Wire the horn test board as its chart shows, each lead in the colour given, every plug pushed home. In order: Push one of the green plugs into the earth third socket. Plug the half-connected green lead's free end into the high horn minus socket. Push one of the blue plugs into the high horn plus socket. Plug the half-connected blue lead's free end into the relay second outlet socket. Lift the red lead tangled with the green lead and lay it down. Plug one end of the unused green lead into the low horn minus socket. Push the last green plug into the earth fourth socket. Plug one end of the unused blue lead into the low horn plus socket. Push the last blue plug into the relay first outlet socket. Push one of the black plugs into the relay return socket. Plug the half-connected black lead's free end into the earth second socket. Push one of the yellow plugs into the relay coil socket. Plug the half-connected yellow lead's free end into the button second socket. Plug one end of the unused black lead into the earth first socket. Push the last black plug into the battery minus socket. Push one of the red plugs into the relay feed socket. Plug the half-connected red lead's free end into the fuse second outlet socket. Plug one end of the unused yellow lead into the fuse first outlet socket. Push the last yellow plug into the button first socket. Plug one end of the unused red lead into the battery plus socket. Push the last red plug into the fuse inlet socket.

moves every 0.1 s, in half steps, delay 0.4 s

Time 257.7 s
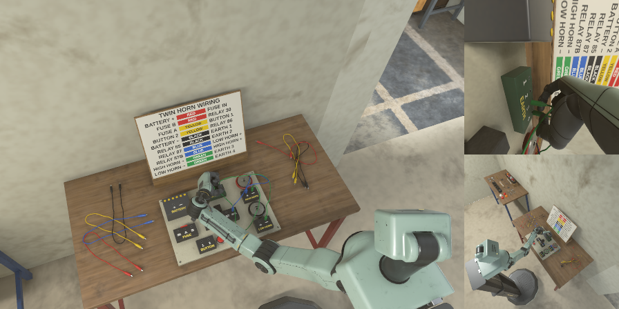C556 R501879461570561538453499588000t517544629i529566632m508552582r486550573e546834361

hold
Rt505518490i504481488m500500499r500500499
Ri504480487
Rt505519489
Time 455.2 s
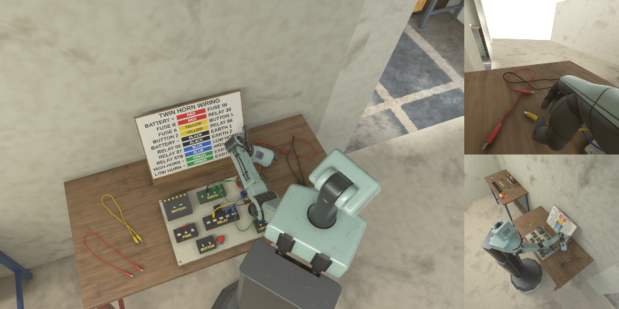C556 R557889506519588543592499460008t522537629i523576631m508552589r487549580e546829411

R503520505
R500514504
R501510502
hold
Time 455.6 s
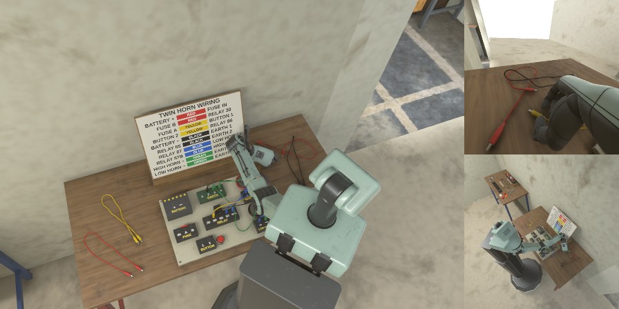C556 R559894509520588542590500457008t522537629i523576631m508552589r487549580e545825416

hold
Ri500498500
Rt500503500i500495500
hold
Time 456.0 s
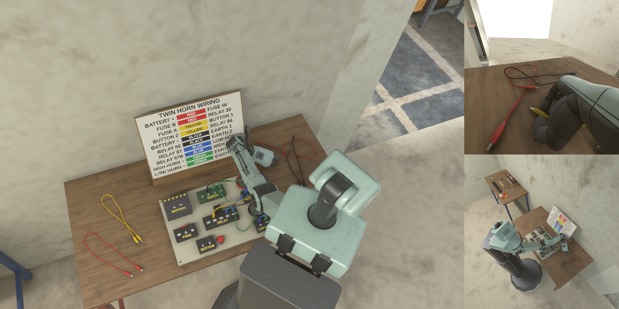C556 R559895510520588543590500457008t522537628i523576631m508552589r487549580e545824417

Ri500495500
Rt500502500i501495500
Rt500502501i501495500
Rt500503501i501495500
Rt499503501i500495500
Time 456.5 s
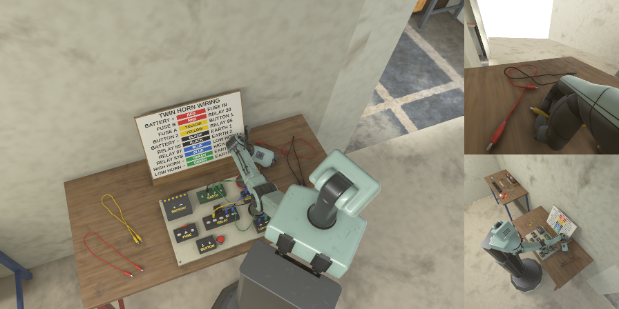C556 R559895510520588543590500457004t522539628i524572631m508552589r487549580e545824417

R502506499t499500500i500499499
Rt500503499i501497498m500500499r500500499
Rt500505498i501495497m500500496r500500496
Rt500506498i501494497
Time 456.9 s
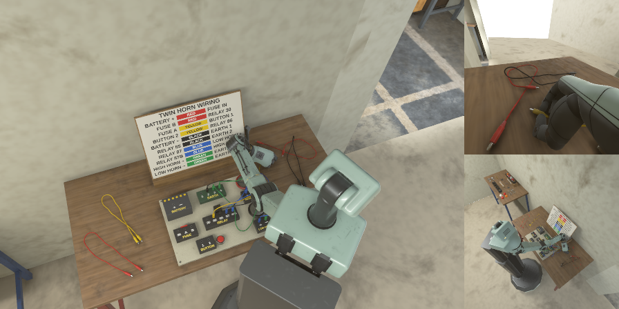C556 R559895510520588543590501457000t523541628i525566631m508552589r487549580e545824417

Rm500500496r500500496
R501502497m500500496r500500497
Rm500500496r500500497
R502500499m500500496r500501497
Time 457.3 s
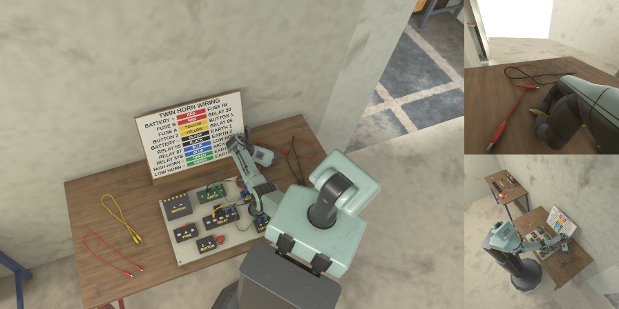C556 R559895510520588543590501457000t523542628i525565630m508552587r487549577e545824417

hold
R500494500m500500496r500501497
R499486498t500503500i500497499r500501497
R499478498t500502500m500501499r500501498
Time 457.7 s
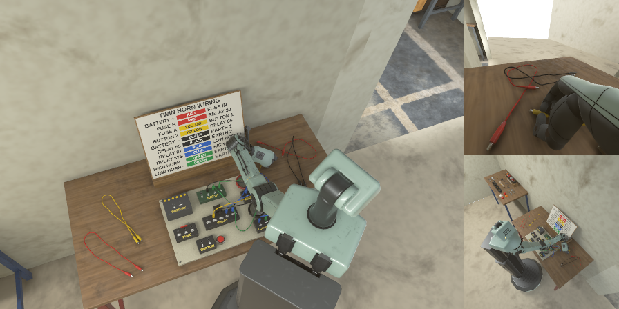C556 R559895510520588543590500457000t523542628i525565630m508552582r487549573e545824417

R500474500m500501501r500500501
R500470500t501502499m500501502
R500470500m500500502
R500476500
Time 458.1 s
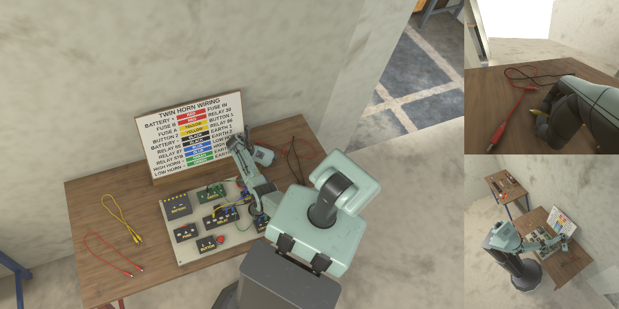C556 R559893510520588542590500457000t522542628i525566631m508552578r487550569e545825416

R500482500
hold
hold
hold
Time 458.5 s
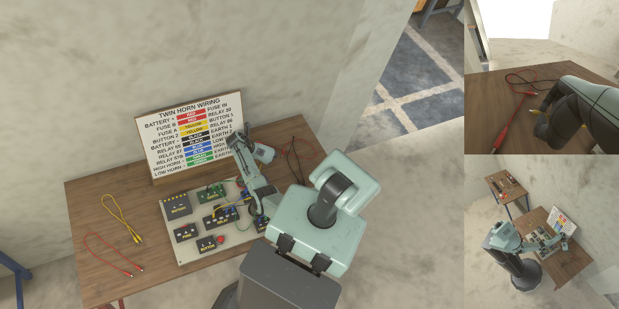C556 R559887510520588543590500457000t522542629i525565631m508553580r487550571e545826415

R502490495496494502500t501504498i501496498
R502480487494486501500m500500499r500500499
R506470477489478501500t501505498i501495497m500501498r500501498
R507460469487472500500m500501497
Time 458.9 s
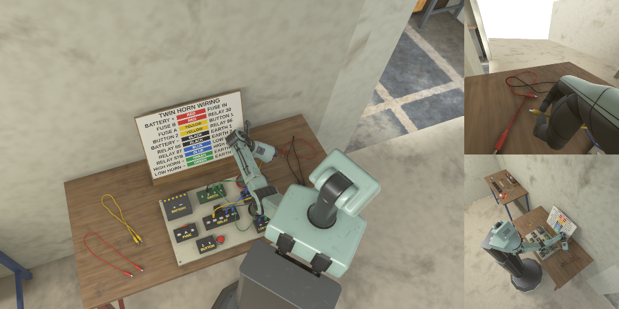C556 R559886510520588543590500457000t522542629i525565631m508553580r487550571e545826415

R507452465484466499500
R507448462481462498500t500506498i501494497m500500498r500500499
R507444458480460497500t500507497i501493496
R507438453479456495500t501508497i502492496
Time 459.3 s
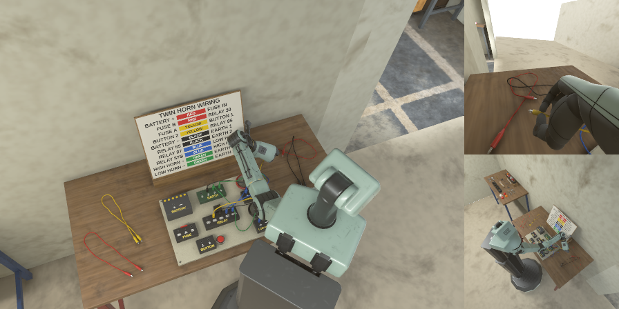C556 R559880506514591539595499469000t523542628i525565631m508554578r487551569e549833407

R506436447478454491500t502509496i502491495r500501499
R500440439478452489500t502510496i502490495
R492448432479452486500i501490494
R486454426480454483500
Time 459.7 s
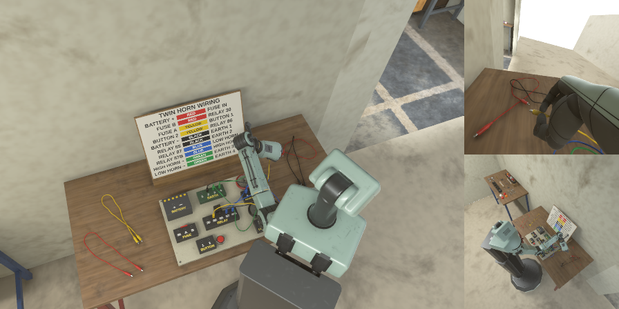C556 R560869497506596529600495498000t522542628i525565631m508554576r487551568e553839396

R482456422484454481500
R479458421484452479500
R479460421486454478500
R476464420488456477500
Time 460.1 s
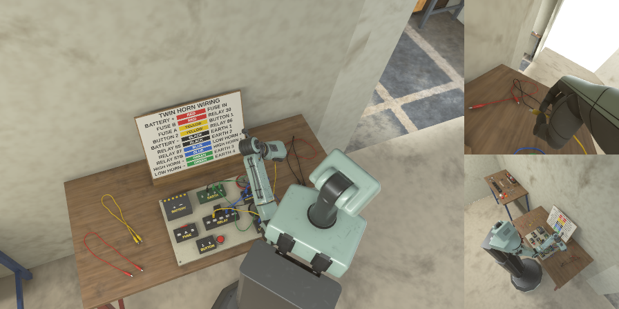C556 R560856482506599516593489535000t523543628i525565631m508554576r487552567e555844386

R471468423488456477500
R461478425487456475500
R453488427487458475500
R447496428489462474500
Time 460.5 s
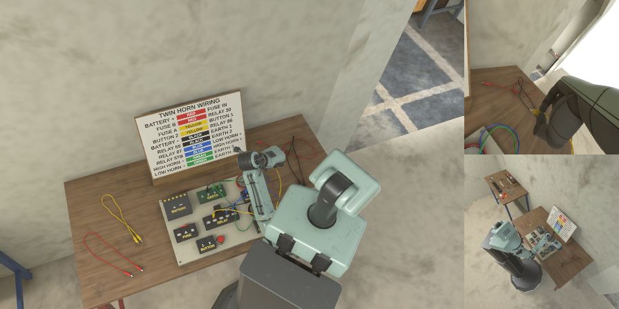C556 R556847465518598510573480566000t523543628i525565631m508554576r487552567e557848372

R441500429488462472500
R440504432490462472500
R439506435492464472500
R439508435495464473500
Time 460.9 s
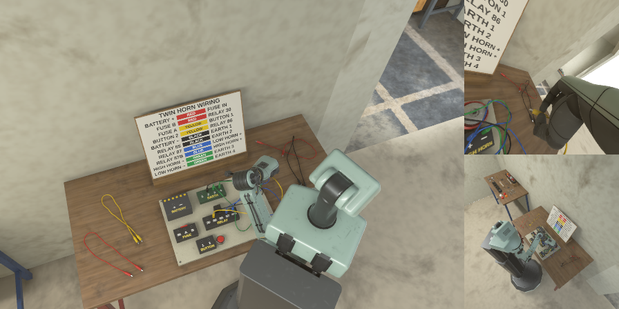C556 R548842448533594510543475587000t523543628i525565631m508554576r487552567e561850360

R439510435496464475500
R436518437497464481500
R430528439495466487500
R425540442491466491500
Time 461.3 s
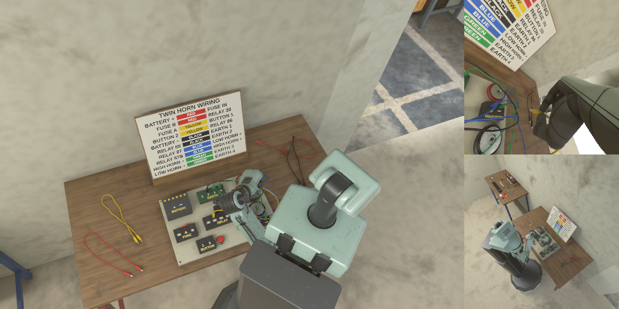C556 R536842434549585517512474596000t523543628i525565631m508554576r487552567e566850353

R424548445487468496500
R423552447486468498500
R421552447487468498500
R422552446487468498500
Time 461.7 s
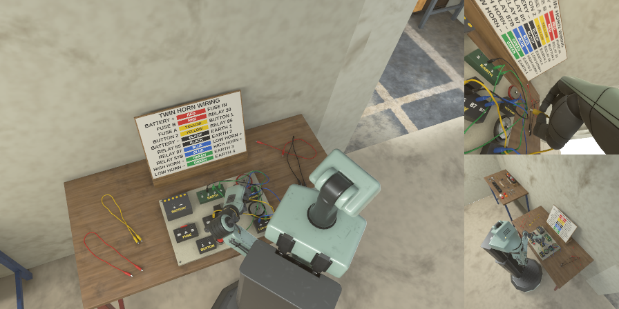C556 R522846420554578530483476595000t523543628i525565631m508554576r487552567e570850352

R423552447487470498500
R433550454489472497500
R444548461492478497500
R462544475493486499500
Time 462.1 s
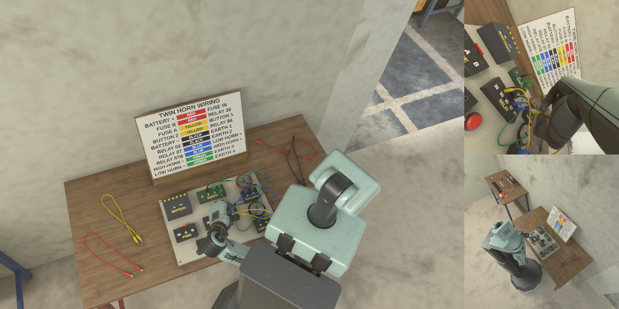C556 R506857409550579536459485590000t523543628i525565631m508554576r487552567e570850352

R479540486496492500500
R493536495496496502500
R497530499t501508497i502491495
R500522500t501507497i502492495
